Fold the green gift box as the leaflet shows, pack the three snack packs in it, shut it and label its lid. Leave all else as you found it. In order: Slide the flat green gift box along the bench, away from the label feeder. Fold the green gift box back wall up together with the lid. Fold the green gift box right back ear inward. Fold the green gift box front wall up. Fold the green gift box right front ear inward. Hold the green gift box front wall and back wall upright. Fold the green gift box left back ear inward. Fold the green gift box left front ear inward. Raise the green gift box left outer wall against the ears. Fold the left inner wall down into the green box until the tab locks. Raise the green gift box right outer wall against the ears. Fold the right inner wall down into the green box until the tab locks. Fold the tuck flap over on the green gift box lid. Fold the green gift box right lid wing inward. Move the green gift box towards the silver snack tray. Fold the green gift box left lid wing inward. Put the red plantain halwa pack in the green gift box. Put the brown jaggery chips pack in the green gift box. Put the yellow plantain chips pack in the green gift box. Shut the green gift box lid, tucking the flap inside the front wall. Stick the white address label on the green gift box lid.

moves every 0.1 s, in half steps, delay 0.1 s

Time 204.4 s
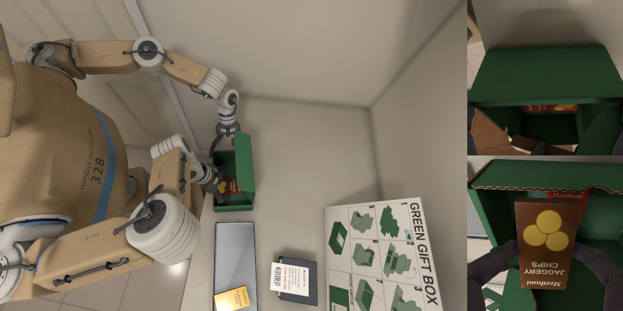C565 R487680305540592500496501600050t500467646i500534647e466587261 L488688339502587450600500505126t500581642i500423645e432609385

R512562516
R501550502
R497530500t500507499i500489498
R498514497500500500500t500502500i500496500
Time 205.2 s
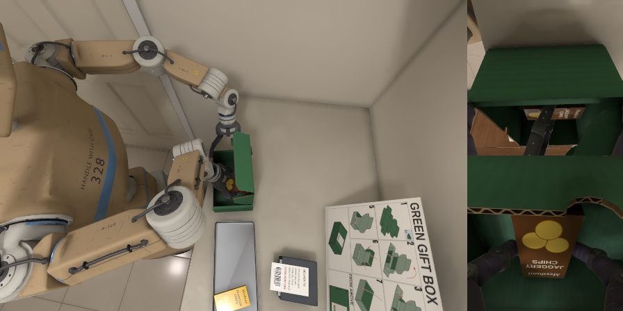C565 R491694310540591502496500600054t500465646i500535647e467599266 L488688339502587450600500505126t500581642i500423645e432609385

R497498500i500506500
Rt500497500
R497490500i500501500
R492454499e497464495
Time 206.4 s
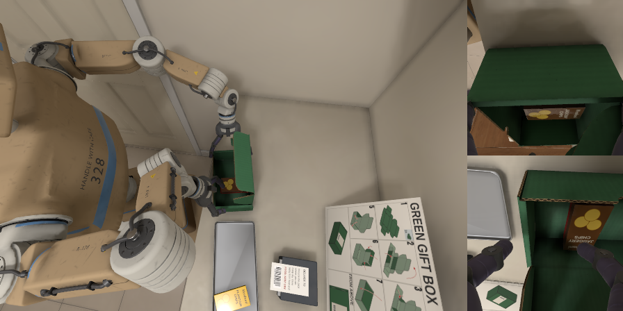C565 R482676289542591502495500600069t500457646i500542647e466580249 L488688339502587450600500505126t500581642i500423645e432609385

R502498393498498497500 Li500517506
R505500393496492505500 Lt500487506i500521507
R508500394496490512500 Lt500485506i500523507
R512502396496490515500
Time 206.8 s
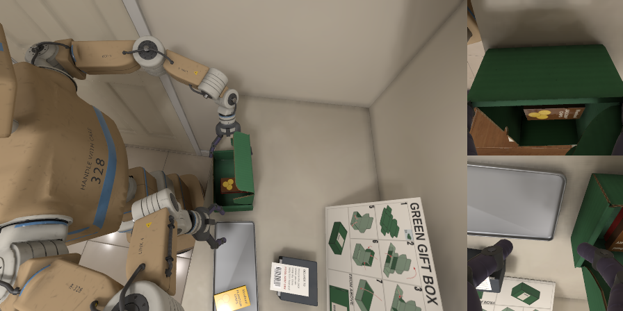C565 R483676266543590503492500600069t500457646i500542647e464582223 L488688339502587450600500505126t500581642i500422644e432609385

R513504395496488515500 Lt500486506i500522507
R516506395497488517500 Lt500485506i500523507
R516508398497488517500 Lt500484506i500524507
R514514399496488515500
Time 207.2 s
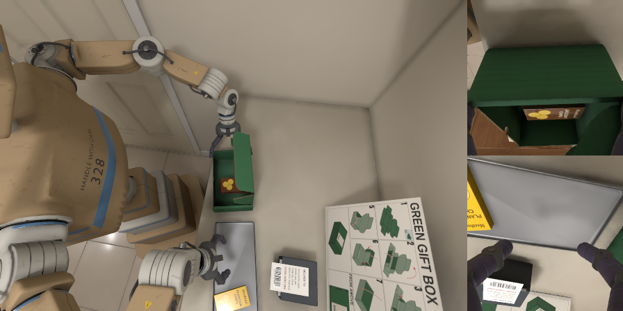C565 R486677244532595505484500599069t500457646i500542647e450590194 L488688339502587450600500505126t500581642i500423644e431609386

R511524399496488515500
R511534401495488513500
R509538413495488513500 Lt500483506i500527508
R505526445
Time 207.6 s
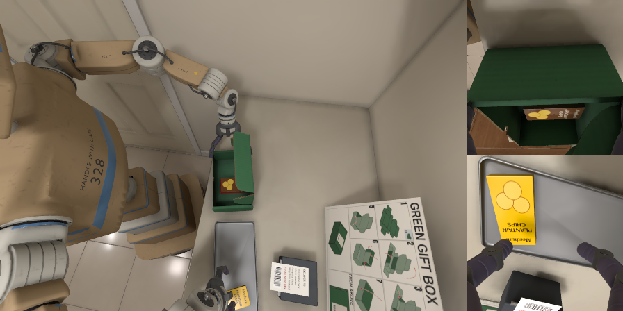C565 R489683223520598506476499597069t500457646i500542647e439598183 L488688339502587450600500505126t500580642i500423644e431609386

hold
R499496498
hold
hold
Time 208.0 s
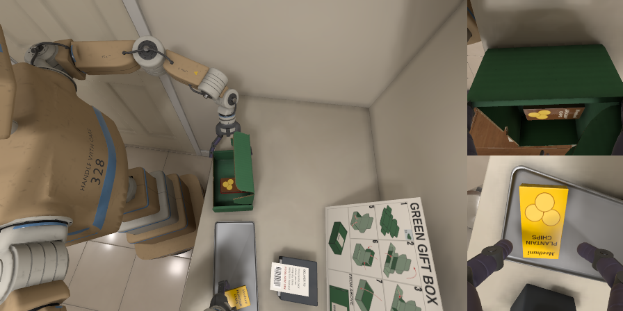C565 R489687215517598505473500596069t500457646i500542647e437599182 L488688339502587450600500505126t500580642i500423644e431609386

R493532500500502500500e506518501
R490562497500504500500e510528503 Lt500485506i500526508
R492560496500504500500e511522505
R497534500e511512505
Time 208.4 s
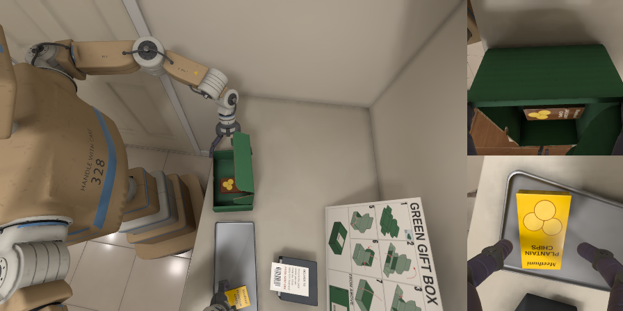C565 R489694215516599504474500597069t500457646i500542647e438603182 L488688339502587450600500505126t500580642i500423644e432609386

R497516502e507508503 Lt500485506i500524508
Lt500486506i500523508
Lt500487505i500522507
Rt500506500i500494500 Lt500488505i500520507
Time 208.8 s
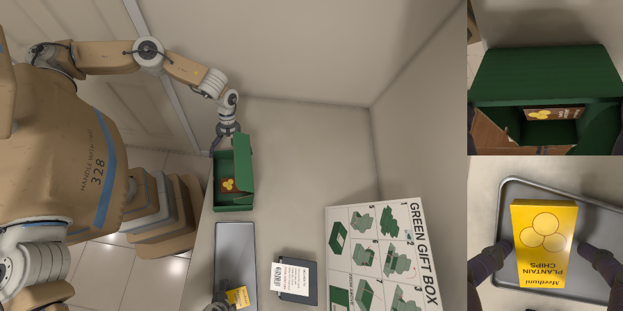C565 R489699215517599504475500597069t500457646i500542647e439604182 L488688339502587450600500505126t500581642i500422644e432609386

Rt500512500i500488500 Lt500490504i500517506
Rt500512500i500488500 Li500516506
Rt500502499i500498499 Lt500491504i500515505
Rt500504499i500493499 Li500515506
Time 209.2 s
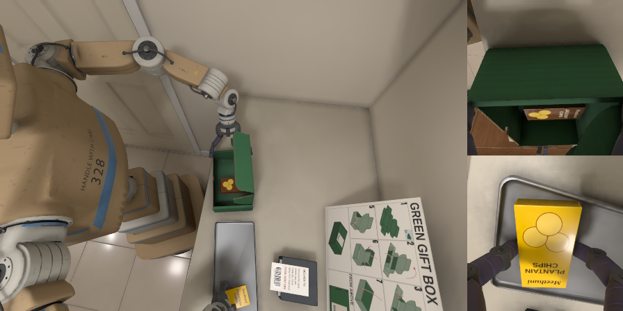C565 R489699215517598505475500597053t500466647i500535647e439604182 L488688339502587450600500505126t500581642i500422644e432609386

Rt500507498i500488497 Lt500490505i500516506
R497492502t500509498i500486497 Lt500487506i500521507
R497472502t500510498i500486497 Li500521507
R498452501 Lt500488505i500519507
R498442501
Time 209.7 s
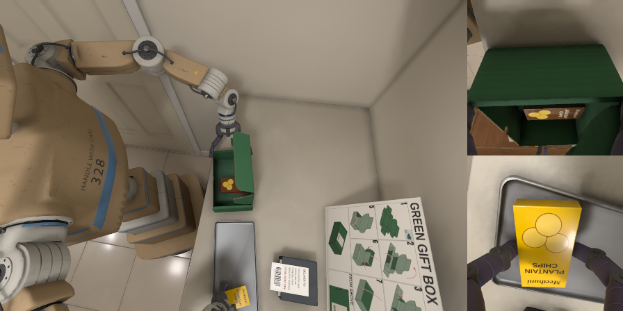C565 R489697215517598504475500597051t500466646i500534646e438604182 L488688339502587450600500505126t500581642i500422644e432609386

R497442500
R496462501 Lt500489504i500518506
R497484502 Lt500490504i500517506
R498496501 Lt500491504i500516506
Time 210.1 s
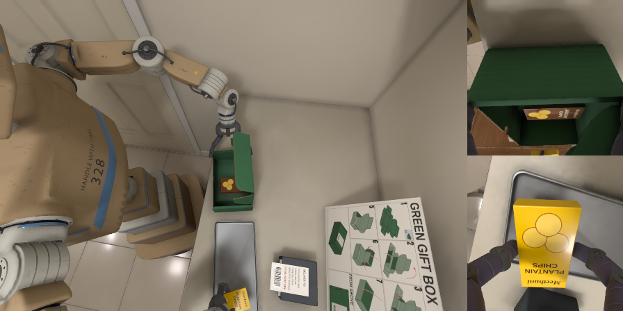C565 R488687215517598505475500597050t500466646i500534646e436602181 L488688339502587450600500505126t500581642i500422644e432609386

R498496501 Lt500489505i500519506
R496492508499502498500 Lt500487505i500521507
R492476545500504493500 Lt500487505i500520506
R489458581501508487500 Li500520507
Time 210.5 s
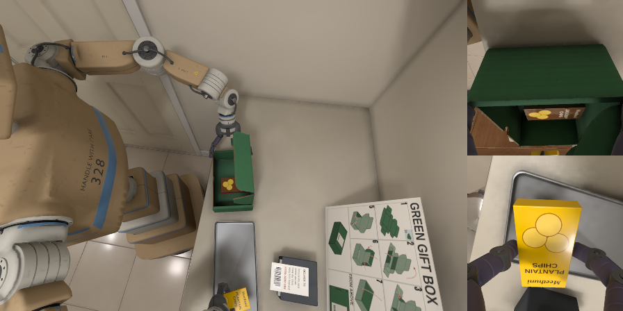C565 R488686215517598504475500597050t500466646i500534646e436602181 L488688339502587450600500505126t500581642i500423645e432609386

R485454604504510485500 Lt500486506i500523507
R483464610504510485500 Lt500483507i500527508
R481476612503510483500e569468566
R484484612503512483500e579462586 Lt500484506i500526507
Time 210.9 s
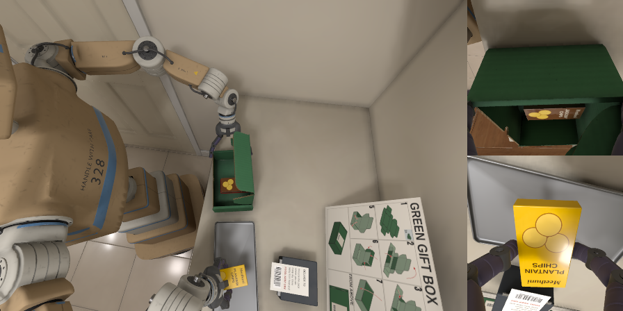C565 R486679234528596504482501598050t500466646i500534646e444598187 L488688339502587450600500505126t500581642i500423644e432609386

R484486615504512485500e581452610 Lt500485506i500524508
R482490616504512485500e577446639 Lt500486505i500522507
R484492615504512482500e563446661
R482494616504512485500e541446682 Lt500487505i500521507
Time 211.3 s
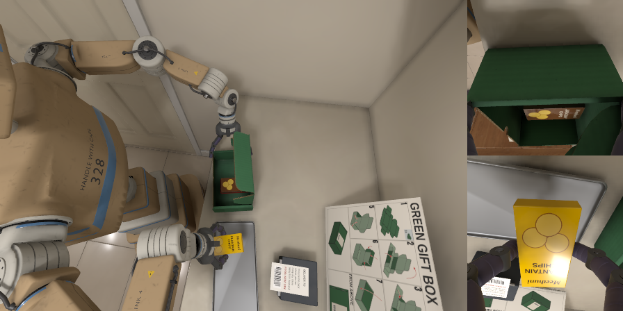C565 R484676258539592503490501599050t500466646i500534646e461588210 L488688339502587450600500505126t500581642i500422644e432609385

R482496613503508490500e519464668 Lt500488505
R484496615
R492500613502500499500
R506504609e498526590
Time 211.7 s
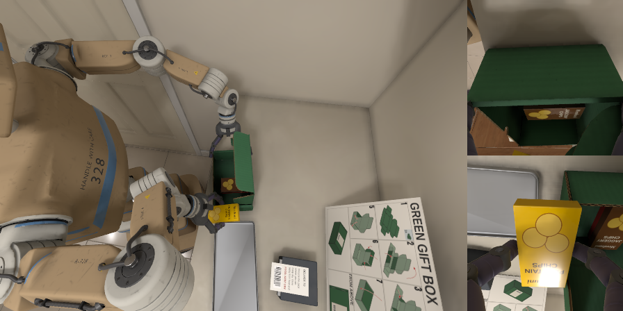C565 R481676282547589501496500600050t500466646i500534646e466580246 L488688339502587450600500504126t500581642i500422644e432609385

R529510602 Lt500488505i500520507
R546520592
R544540569
R529556541 Li500519507
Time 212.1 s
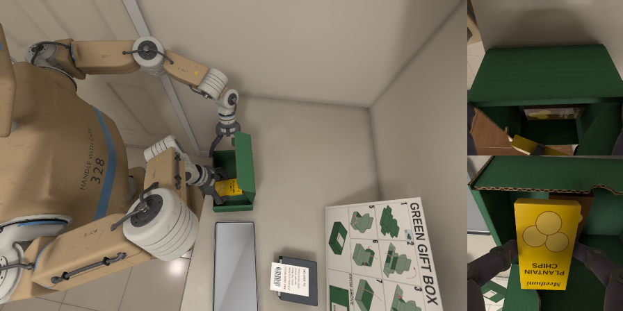C565 R487679304546589501496501600050t500466646i500534646e466586262 L488688339502587450600500505126t500581642i500422644e432609385

R514550520 Lt500489505
R503534505t500507499i500490499
R497516500t500502500i500496500 Lt500490504i500517506
R496504498t500499500i500501500 Lt500491504i500515505
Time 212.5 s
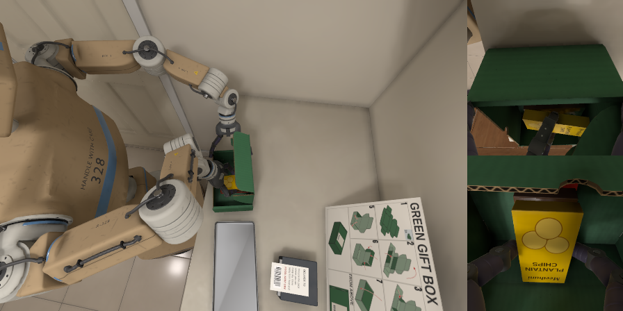C565 R491689310546589502496500600051t500466646i500534646e466595268 L488688339502587450600500505126t500581642i500422644e432609385

Rt500497500i500503500 Lt500492504i500513505
Rt500495500i500505500 Lt500491504i500514505
Rt500492500i500508500 Lt500487506i500520507
Rt500494500i500506500 Lt500486506i500521507
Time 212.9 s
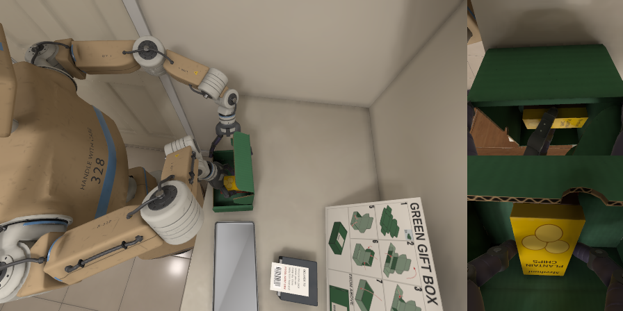C565 R491690310547588502496500600057t500463646i500537647e466595267 L488688339502587450600500504126t500582642i500422644e432609385

Ri500503500
R497490500 Lt500487505
R487456495
R475424489500498500500t500501500i500499500e492440486
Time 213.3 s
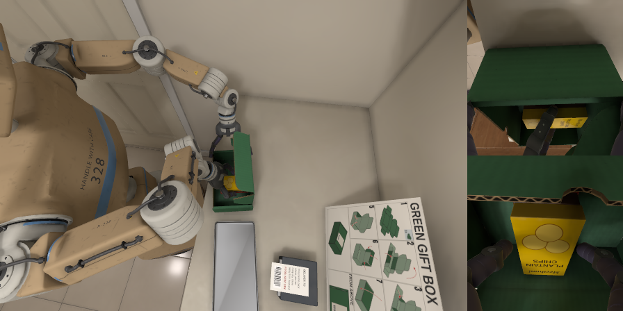C565 R491690310547588502496500600068t500457646i500542647e466595267 L488688339502587450600500505126t500581642i500422644e432609385

R470426475501488502500e498440460
R472446464502478506500
R478464455504470509500t500504500i500494500
R482472454505466511500t500501500i500499500
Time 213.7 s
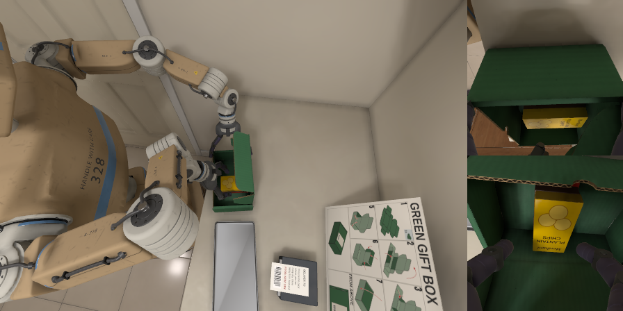C565 R486676305545589507487499599067t500458646i500542647e466584259 L488688339502587450600500505126t500581642i500422644e432609385

R488476452505464511500t500504499i500494499
R491480453505464511500t500501500i500498500
R494482453504464509500i500501500
R495482455506464508500t500500501i500501500
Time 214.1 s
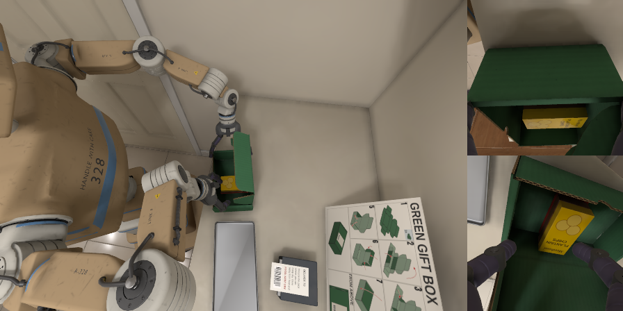C565 R483672296534592521463493593059t500461646i500537646e467582235 L488688339502587450600500505126t500581642i500422644e432609385

R497480458506464508500t500501500
R501478460506464505500i500499500
R505476462508464501500t500504499i500493499e466510421
R509474461510464497500t500501500i500499500
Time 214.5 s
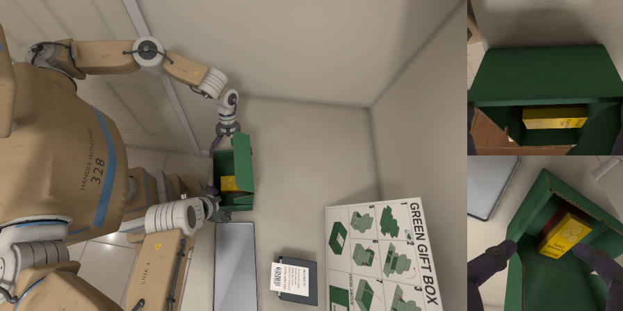C565 R483668287523592533441486579059t500462646i500538646e462585214 L488688339502587450600500505126t500581642i500422644e432609385

R515474462511464495500t500504500i500495500
R521474463510464493500t500501500i500499500
R526474467511464495500i500501500
R531474471511464495500t500501500i500501500
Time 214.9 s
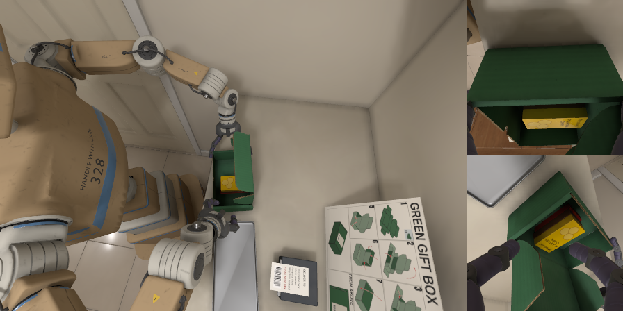C565 R486663279515588545422483560051t500465646i500533646e453588199 L488688339502587450600500505126t500581642i500422644e432609385

R533474477510464493500t500501500
R534476486510464493500i500499500
R539478497513464491500t500504500i500494500
R545482505512468489500t500500501i500500501
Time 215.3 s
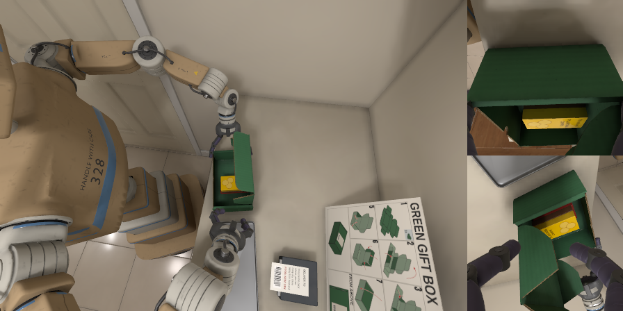C565 R493658274505584554408482536051t500466646i500534646e451589195 L488688339502587450600500505126t500581642i500422644e431609385

R555482512514468488500t500504500i500495500
R563484519514468488500t500501500i500499500
R574484528512466486500
R574486531512470486500i500501500
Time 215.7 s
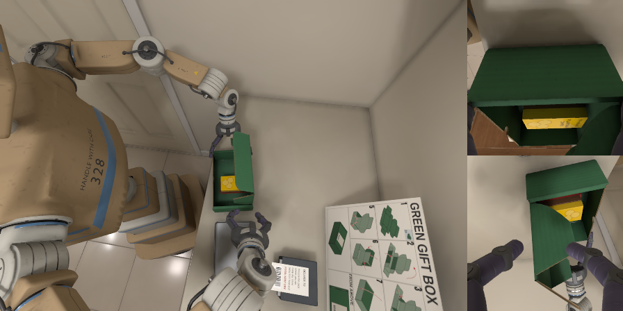C565 R505655276497578563401487511044t500469646i500530647e457589203 L488688339502587450600500505126t500581642i500422644e431609385

R545490522509482491500
hold
hold
R497496500
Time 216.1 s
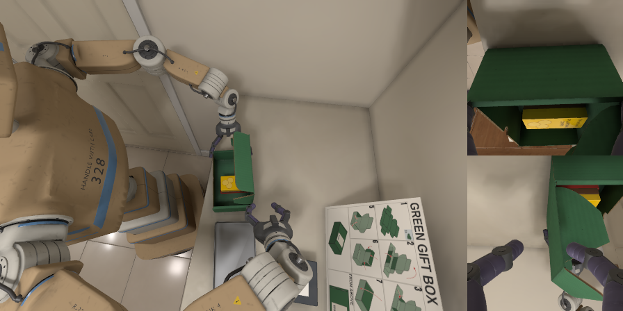C565 R515653280491574567400493495045t500469646i500531647e463589215 L488688339502587450600500505126t500581642i500422644e432609386

hold
R500492507497500500500t500498500i500502500
R516468530487500499500
R531444561480500500500t500496500i500504500
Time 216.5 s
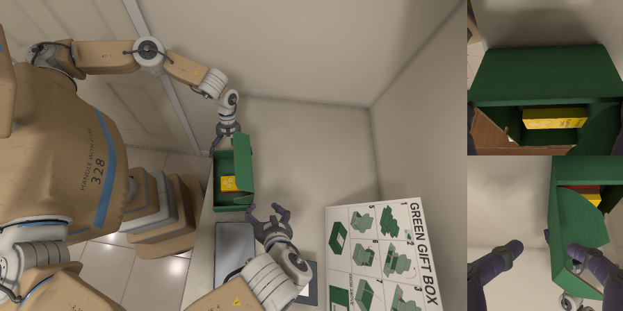C565 R515653280492574566400493495046t500468646i500531647e464589216 L488688339502587450600500505126t500581642i500422644e431609386

R519448592475498503500i500503500
R497468606477498506500t500496500i500504500
R480488596483498507500
R468504579489500508500t500498500i500503500
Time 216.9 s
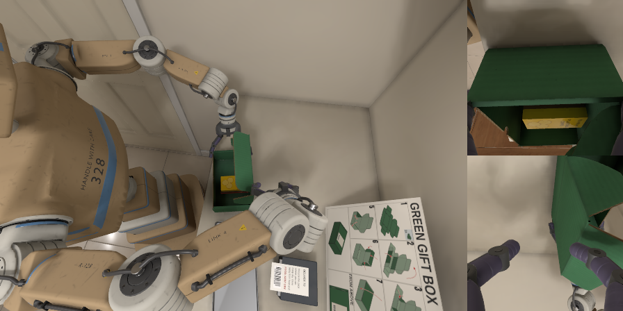C565 R520644294490583555401491495053t500465646i500534646e467581242 L488688339502587450600500504126t500581642i500422644e432609386

R452512554
R438516527498500501500t500499500
R424512507e501492428
R414510500e498496421
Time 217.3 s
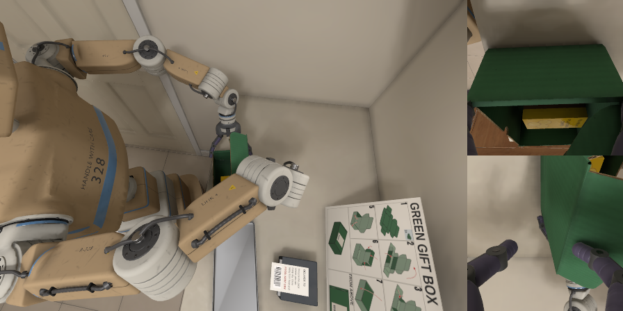C565 R511646309486586549401486496058t500462646i500537646e467581247 L488688339502587450600500504126t500581642i500422644e432609385

R408514499
R410522498i500503501
R414530497
R422538497500498497500i500503501
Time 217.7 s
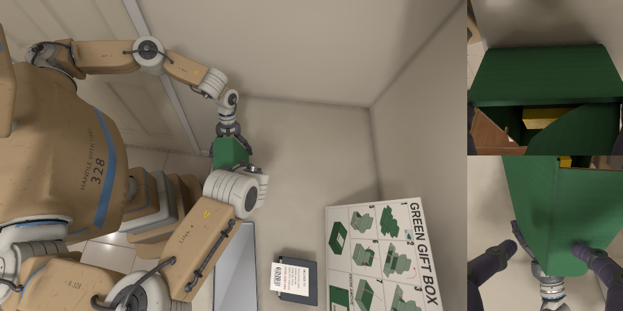C565 R493650309486586549401486496057t500462646i500536646e466581230 L488688339502587450600500505126t500581642i500422644e431609385

R448544500501498487500i500503500
R478544501501498474500
R497542502501500474500
R506542501500500480500t500504500i500494500
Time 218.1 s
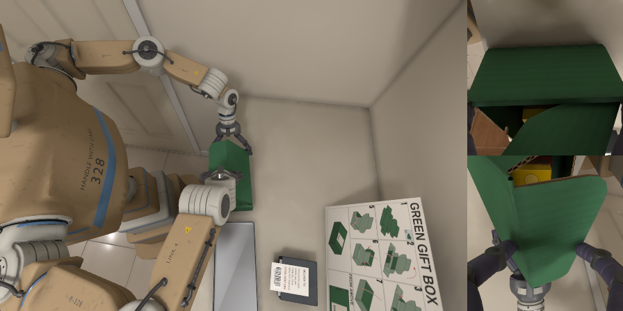C565 R483659308495587550400496496063t500461646i500541647e465586223 L488688339502587450600500505126t500581642i500422644e432609385

R516540501500500493500t500506499i500489499
R520538500
R511540502500500493500i500489499e506518513
R497544500500500480500t500503500
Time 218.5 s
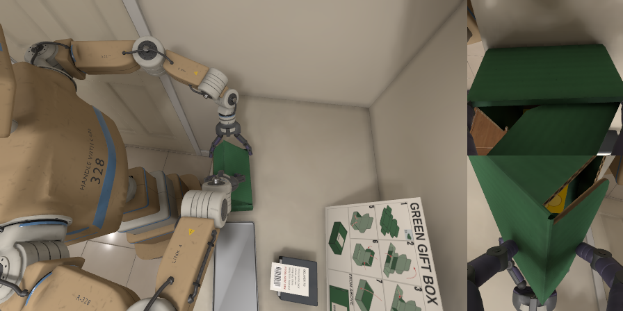C565 R486667308501586550400504496059t500464645i500540647e467591223 L488688339502587450600500505126t500581642i500422644e432609385

R484538499500500473500
R480532500501500470500
R477526499499500478500t500501500i500495499 Lt500489505
R477522499499500488500i500497500
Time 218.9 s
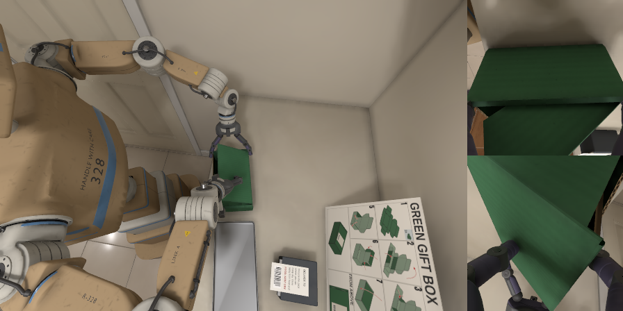C565 R485674308517584551403522496056t500464645i500537647e467594222 L488688339502587450600500505126t500581642i500422644e432609385

R484514499499500496500t500501501i500499500
hold
Rt500507500i500492499 Lt500489505i500519507
R498500501t500508499 Li500518506
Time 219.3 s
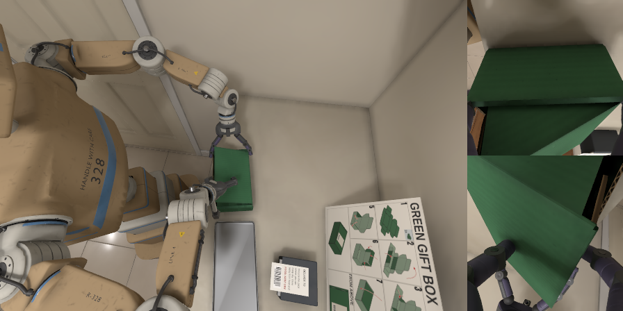C565 R482677308522583551404528496064t500460646i500541647e467596222 L488688339502587450600500504126t500582642i500423645e432609385

R497500502t500506499i500493499 Lt500490504i500517506
R488500501500500510500t500501500i500498500
R477500499498500518500t500499500i500501500 Lt500493503i500512505
R472500498497500524500t500499500i500503500 Lt500498501i500504502
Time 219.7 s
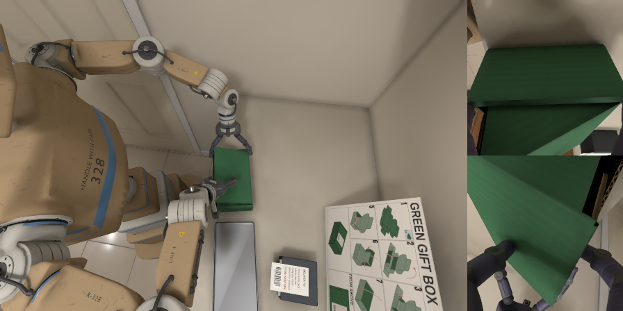C565 R481677308521583551404526496064t500459646i500540647e467596222 L488688339502587450600500504126t500581642i500422645e432609385

R470500499497500524500i500502500 Lt500501500i500499500
R478500501 Lt500503498i500498498
R488498501 L493498505t500501500i500501500
R493498500500498503500t500505500 L494480516t500502499i500500499
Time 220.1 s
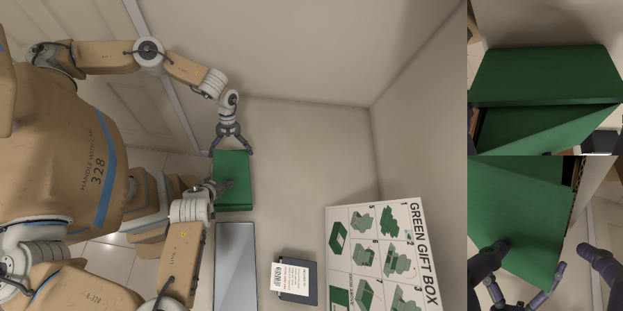C565 R477678308510586551401514497071t500454646i500542647e467596222 L488688339502587450600500504126t500584641i500419643e432609385

R494500502499498506500 L495460531t500505496i500494496
R494504502497500517500t500506500 L496448535t500507494i500489492
R494508502498500528500t500506500 L494452533t500505496i500491494
R496512501499500533500t500506500 L495468521t500502499i500496497
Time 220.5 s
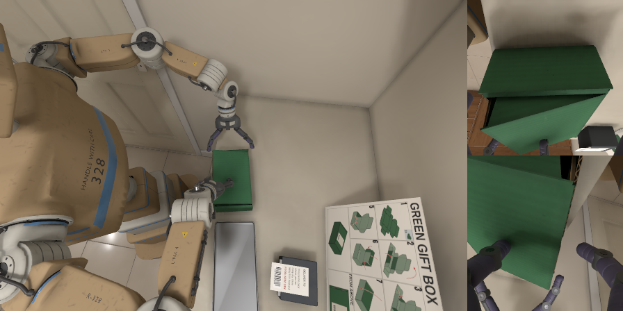C565 R476678308505586550400508496070t500455646i500542647e467596222 L488682344502587450600500505126t500589637i500414639e431604390

R497514500499500530500t500506500
R497510500500500520500
Lt500499500
Rt500501500
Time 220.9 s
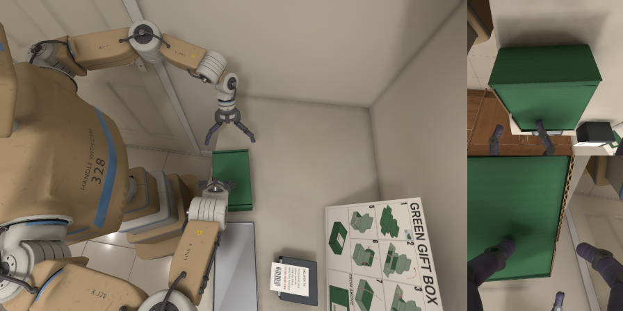C565 R476681308488586550401489496064t500461646i500542647e468599223 L488678347502587450600500504126t500591636i500410636e430602392

Rt500500501
hold
Rt500499500
Rt500501500i500499500 Lt500495504i500505504
R497490502t500500499i500498500 Lt500489508i500511508
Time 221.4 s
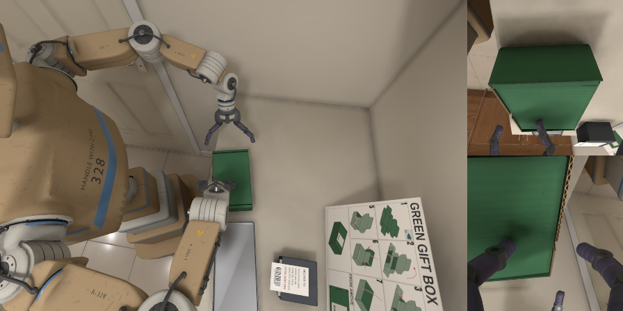C565 R475680308488586550401488496065t500460646i500542647e468599223 L488678347502587450600500504126t500590636i500411636e431602392

R496478501t500502500i500495500 Lt500489508i500512508
R498470501t500504499i500494499 Lt500489507i500513507
R498468501t500509499i500488499e498476504 L494496502t500490503i500513504
R497468502t500502500i500497500e498476504 Lt500491501i500512502
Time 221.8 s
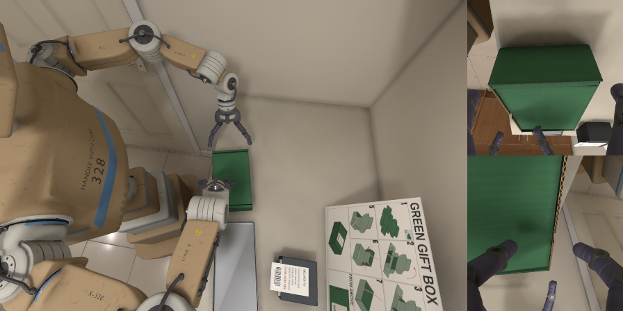C565 R475677308488586550401488496056t500464646i500536646e468597223 L488678347502587450600500504126t500576645i500424645e431602392

R497468502t500506499i500491499 Lt500494500i500513501
R498468501t500502500i500497500 Lt500497500i500512500
R497470500t500507499i500490498 Lt500493500i500511500
R497482500t500498501i500503501 Lt500490500i500504500
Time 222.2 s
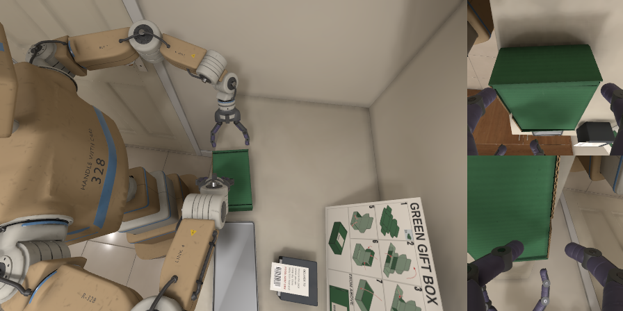C565 R475670308488586550401488496042t500469645i500529646e467593223 L488678347502587450600500504110t500568646i500441647e430602392

R497492502t500497501 Lt500490500i500503500
Lt500497500
Lt500501501i500509500
Lt500500499i500501500
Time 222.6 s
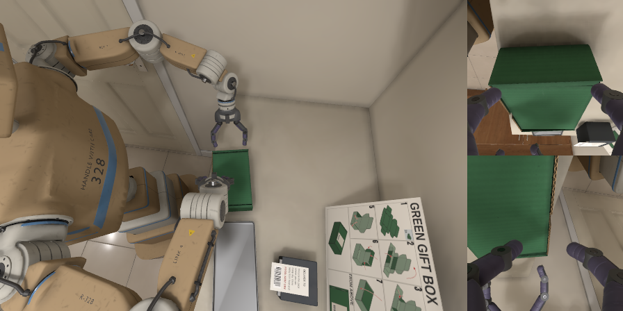C565 R475669308488586550401488496047t500468646i500531647e467591222 L488678347502587450600500504096t500558646i500445647e430602392

Lt500496500
hold
R497498500 Lt500498500
hold
hold
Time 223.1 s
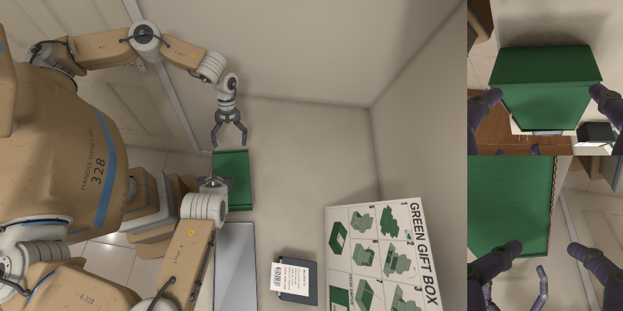C565 R475669308487586550401488496047t500468646i500532647e467591222 L488678347502587450600500504092t500555646i500446647e430602392

hold
B498500495
B493502481
R494496499 B487505463
B482507449
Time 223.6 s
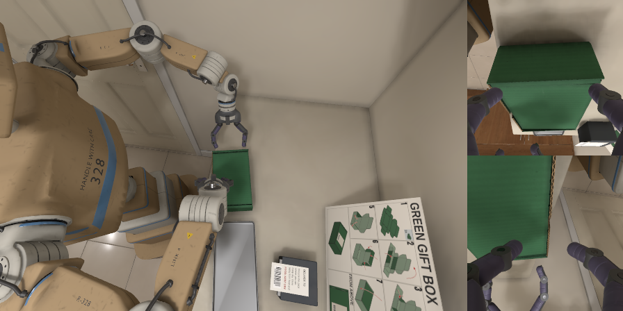C565 R475669305488586550401488498047t500468646i500532647e463592220 L488678344501587450600500502092t500555646i500446647e431602391

B480507444
B481507445
B485505456
B491503474
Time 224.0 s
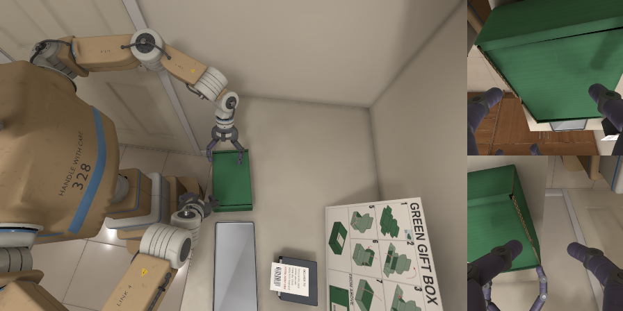C565 R464669290497586551402488514047t500468646i500532647e440591208 L483678327493587450599500487092t500555646i500446647e435602382

hold
hold
hold
hold
